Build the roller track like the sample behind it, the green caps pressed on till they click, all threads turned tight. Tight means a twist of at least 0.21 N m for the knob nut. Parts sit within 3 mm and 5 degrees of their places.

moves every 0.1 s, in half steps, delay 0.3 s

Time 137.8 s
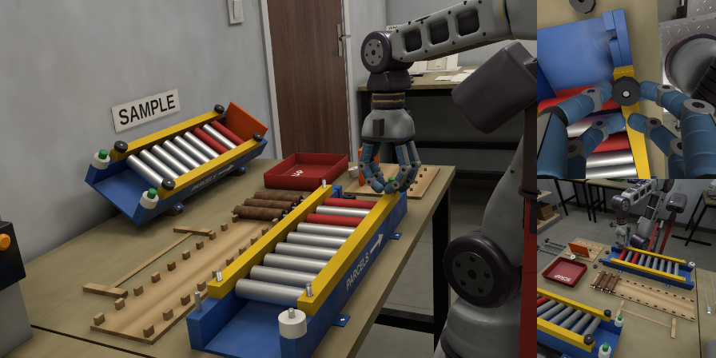C518 R550587496495600492583500444024t518479647i518520647m482510643r482490644e608512425

R514500500500386500500t500496500i500503500m500504501r500496501
R515500504500380500500t500496500i500504500m500504501r500495501
R514500507500378500500i500503500m500505500r500495500
R514500510500378500500t500500499i500501500m500505501r500495501
R511500512500378500500m500505501
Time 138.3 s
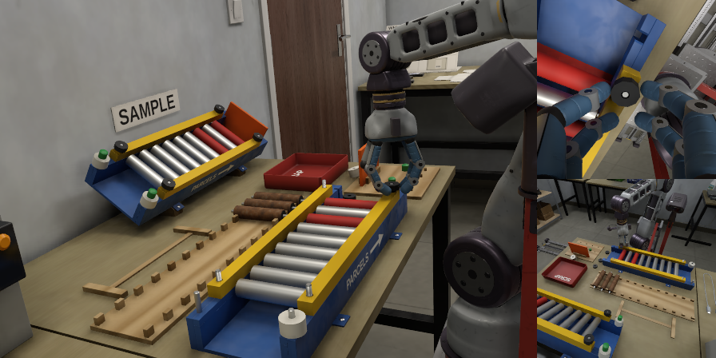C518 R553587495502599490598500521032t518476647i518523647m482517646r482482646e608512427

R506500513500378500500t500501500
R505500514500378500500r500498500
R501500516500378500500
R498500516500378500500
R495500513500378500500
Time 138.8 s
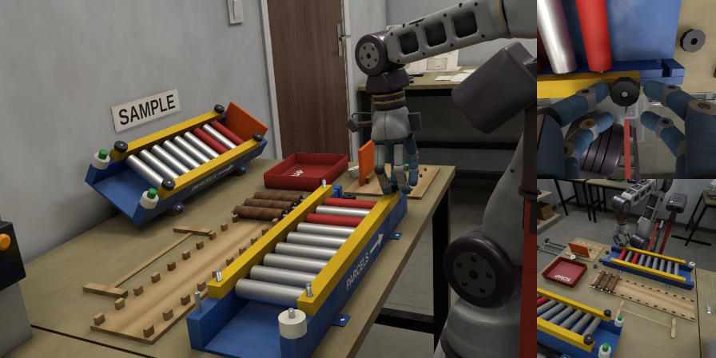C518 R556587498509600497528500596034t518475647i518525647m482524647r482477647e609512427

R492500513500378500500
R489500512500380500500
R487500509500380500500
R484500506500378500500
R485500503500378500500
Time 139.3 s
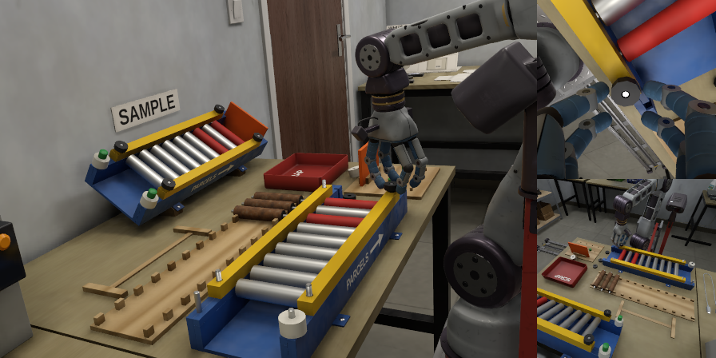C518 R555587502507600506429501571034t518475647i518525647m482524647r482475647e611512426

R484500498500378500500
R485500496500378500500
R486500493500378500500
R489500491500378500500
R491500487500378500500
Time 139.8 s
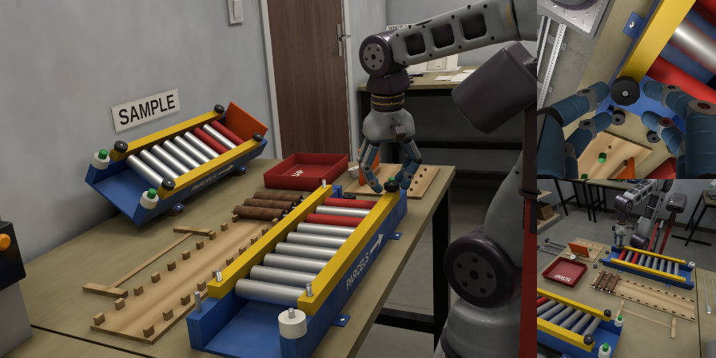C518 R551587503498600509404500472034t518475647i518525647m482524647r482475647e611513425

R493500486500380500500
R495500486500390500500i500499499
R499500488500404500500t500502500i500497499m500498500r500502500
R501500490500428500500t500506500i500494500m500495500r500505500
R501500494500450500500i500495500m500495500
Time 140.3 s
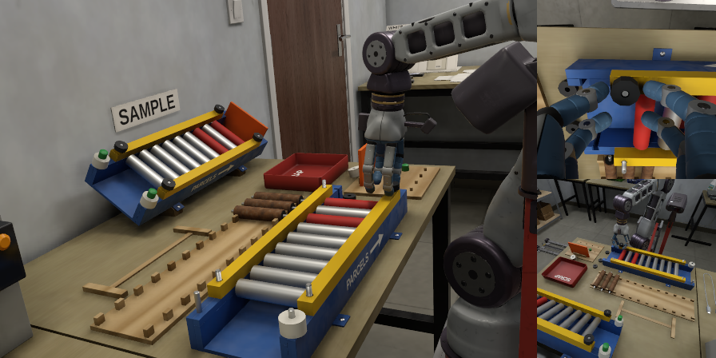C518 R548587500491600502477500403034t518475647i518525647m482524647r482475647e610513424

R501500497500474500500t500505500i500495500m500495500r500505500
Rt500505498i500494498m500494498r500505498
Rt500513495i500482493m500483493r500516494
Rt500519492i500473488m500476489r500524489
R500500500500502500500t500520491i500472487m500479489r500522490
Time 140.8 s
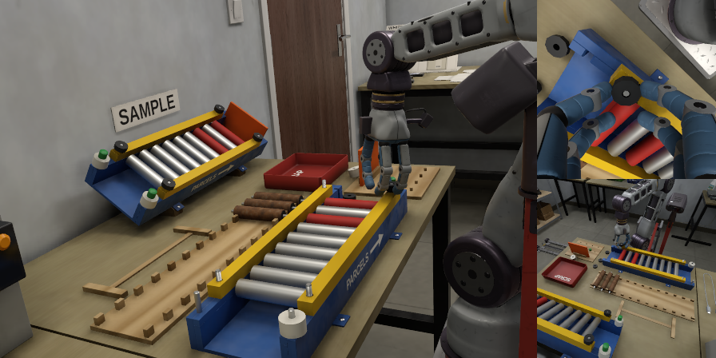C518 R548587498491600498525500403025t518479647i518521647m482519647r482481646e609513424

R501500502500514500500t500526487i500464481m500480488r500521488
R499500503500532500500t500527486i500464479m500479487r500521487
R500500507500556500500t500529485i500461478m500477486r500523486
R499498510500576500500t500529486
R503498512500594500500
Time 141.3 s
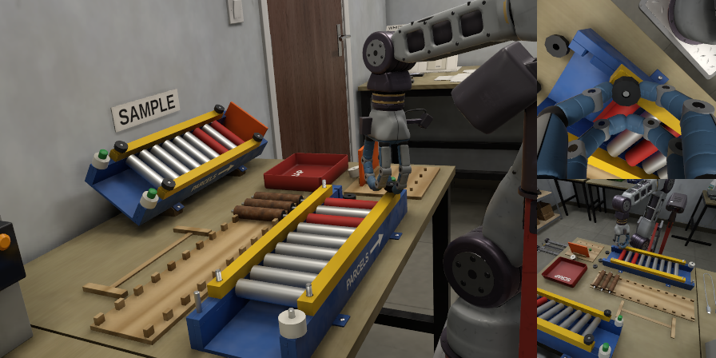C518 R548587498491600498518500402021t518481646i518519646m482505641r482494641e609513424

R505498514500606500500
R506498513500614500500
R509498510499616498500
R511498509500616500500
R512498507500616500500
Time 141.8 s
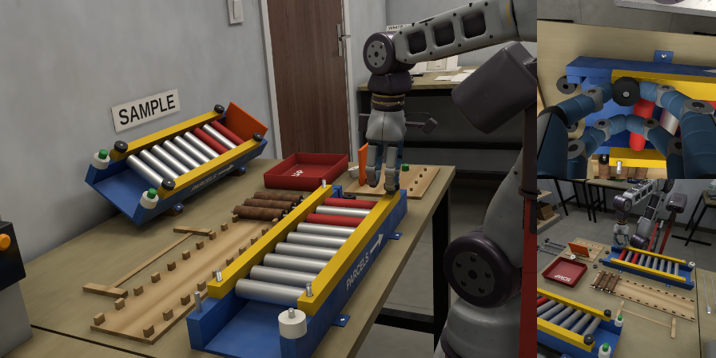C518 R548587502492600505446500416021t518482646i518519646m482504641r482494641e611513424

R514498503500616500500
R514498500500616500500
R513498498500616500500
R514498495500616500500
R512498492500616500500
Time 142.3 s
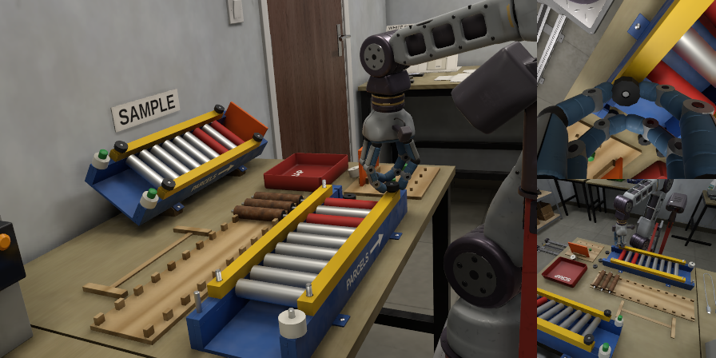C518 R552587503501600509400501502021t518481646i518518646m482504641r482494641e611513425

R510498491500616500500
R507498488498616501500
R505498487498612501500
R502498489500600500500
R501498490500586500500
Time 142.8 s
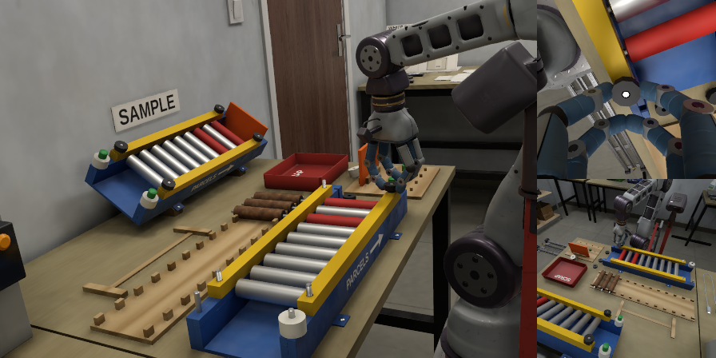C518 R556587501509600505448501586021t518481646i518518646m482504641r482494641e610512427

R499498491500578500500
R499498491500576500500
R497498492500576500500
R494498492501576502500
R494498492501576502500
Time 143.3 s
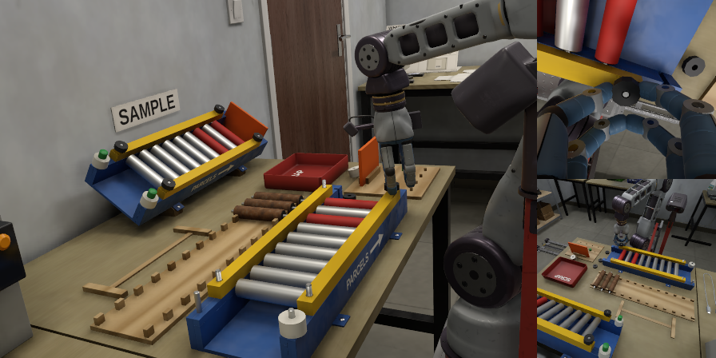C518 R556587498510599497526501597021t518481646i518518646m482504641r482494641e609512427

R493498493500576500500
R494498494500576500500
R492498496500576500500
R492498496500578500500
R491498497500572500500
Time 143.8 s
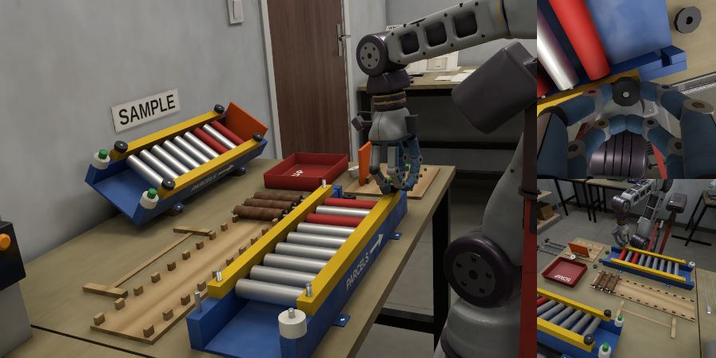C518 R554587496506599492579500561021t517481646i518519646m482504641r482494641e608511427

R494498499500548500500
R499498498500522500500i499461478
Ri499461478
Ri498462478
Rt500522490i499470485m500483490r500518490
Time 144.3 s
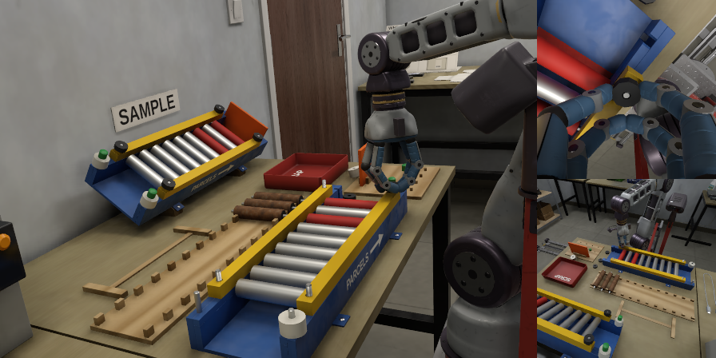C518 R552587496501600490599500513020t518482646i518518646m482504641r482494641e608511426

Rt500508497i500489496m500494497r500506497
Rt500499500i500500501m500500501r500500501
Ri500501500m500501500r500499500
hold
R501500497t500500499i500500499m500500499r500500499
Rt500498499i500501499m500502499r500498499
Rt500494499i500505499m500511502r500490502
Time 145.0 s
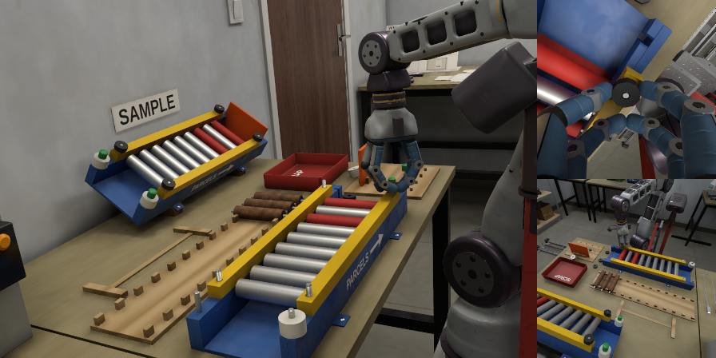C518 R552587495501600490599500511026t518479647i518521647m482506642r482492642e608512426

Rt500493500i500507500m500515504r500486504
Rt500496500i500505500m500515504r500486504
R500498500t500500501i500501501m500510503r500490503
R500480500m500506502
R501462502500496500500r500497501
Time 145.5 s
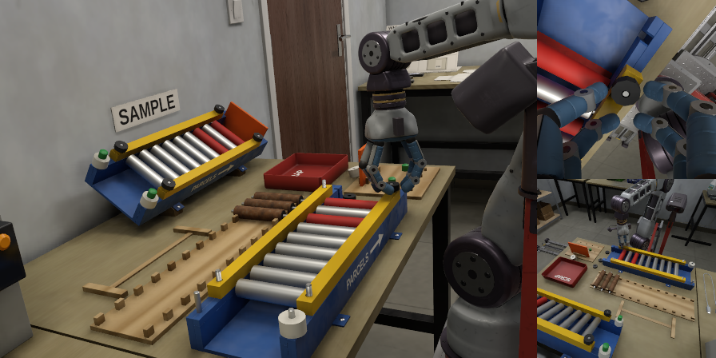C518 R553587495501599490599500511039t518472646i518527646m482520645r482480645e608512426

R501454509503480501500i500499500m500502501
R502460521503458501500
R502474532503428501500r500499500
R505490543504406502500
R505500547505396504500
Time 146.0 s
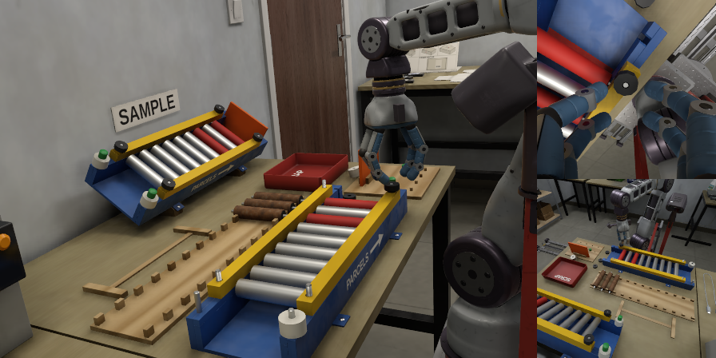C518 R553579497502600491597500525037t518474647i518527647m482526647r482474647e608512426

R506504549505394504500
R505510547505394504500
R507514546503392505500
R507518546502392506500
R506520549501392504500
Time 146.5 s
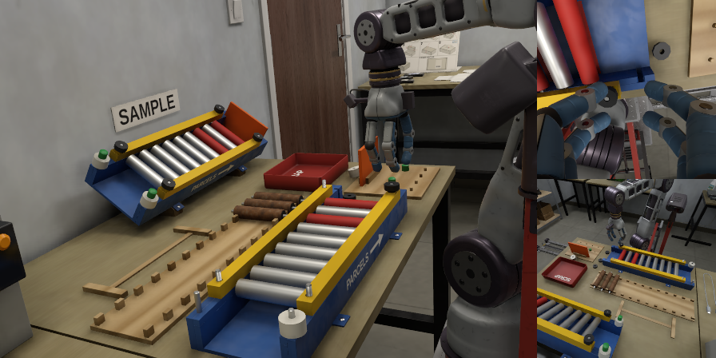C518 R554578509504600498543501590037t518474647i518526647m482526647r482474647e602509430

R508524548501392504500
R508530548499394506500
R507538546497396507500
R506546544498402504500
R504548531498428501500
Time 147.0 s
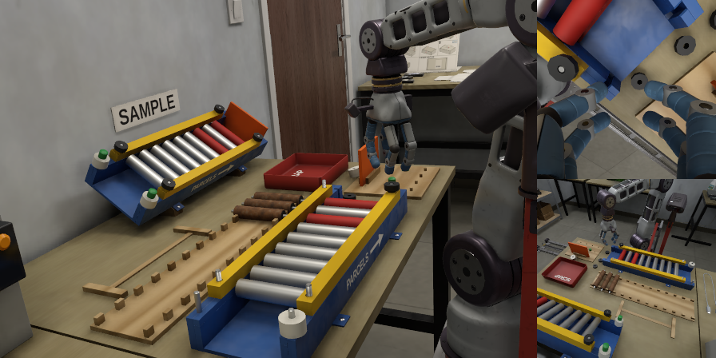C518 R556584521499600499452501588037t518474647i518526647m482526647r482474647e594507436

R502542518498458501500
R502526506500482500500
hold
hold
hold
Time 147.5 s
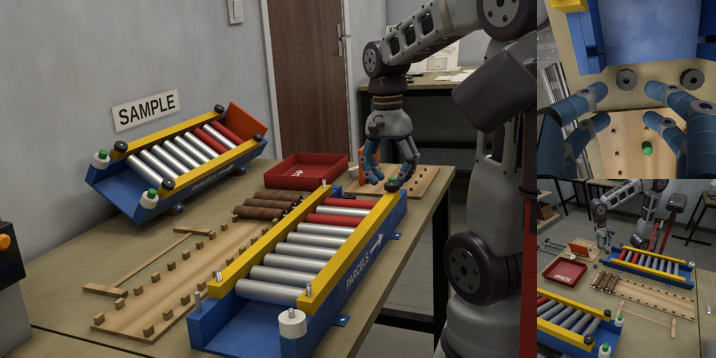C518 R557594528498600496414500550037t518474647i518526647m482526647r482474647e590505445

R499512498512500492500
R497526499523500487500
R497534499519500489500
R500534500
R500532500
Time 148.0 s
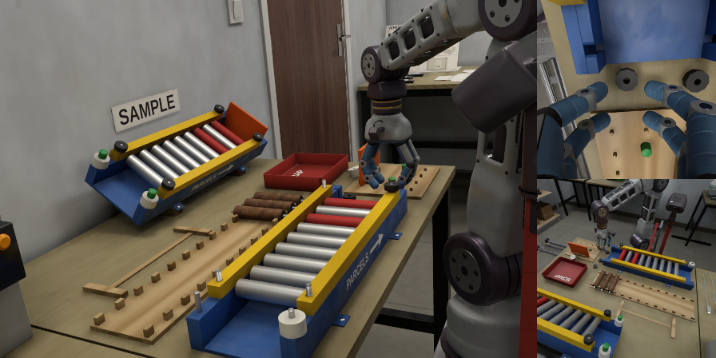C518 R557597528503600504413501550037t518474647i518526647m482526647r482474647e591506443

R500526500t500503500i500498500m500498500r500502500
R500518500t500506500i500494500m500495500r500505500
R500510500m500495500
Rt500505500i500495500m500495500r500505500
Rt500501500i500499500m500499500r500502500
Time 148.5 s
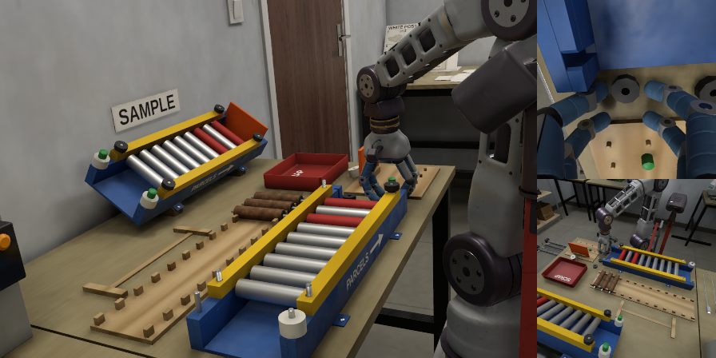C518 R557604528505600507414501550032t518477647i518525647m482524647r482475647e591505444

Rt500510496i500485495m500486495r500513496
Rt500519492i500473489m500475489r500524490
R500498500t500520491i500471487m500475488r500524489
R500480500t500519493i500473489m500486494r500514494
R497460499500492500500t500515495i500478492m500495499r500506498
